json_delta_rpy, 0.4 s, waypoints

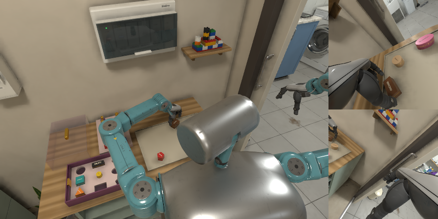R 398 -463 256, 0 0 -100, 100 0 0, 96, tips 15 -12 123, 21 106 124, 4 106 125. L 609 22 56, 0 0 -100, -63 78 0, 48, tips 15 -4 124, 15 -90 126, 6 -43 74. Base. Camera -146 208 826, 74 -12 -66, -19 -98 -3

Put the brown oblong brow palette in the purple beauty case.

{"right": {"position": {"x": -0.1, "y": 0.2, "z": 0.0}}, "left": {"position": {"x": 0.3, "y": 0.1, "z": -18.3}, "rotation": {"roll": 0.0, "pitch": 0.0, "yaw": 0.5}, "grip": 0.43, "thumb": {"thumb_x": 0.1, "thumb_y": -3.2, "thumb_z": 0.0}, "index": {"index_x": 0.0, "index_y": 4.1, "index_z": 0.0}, "middle": {"middle_x": 0.0, "middle_y": -1.0, "middle_z": 0.0}}, "base": {"forward": -0.1, "left": 0.1, "turn_left": 0.0}}
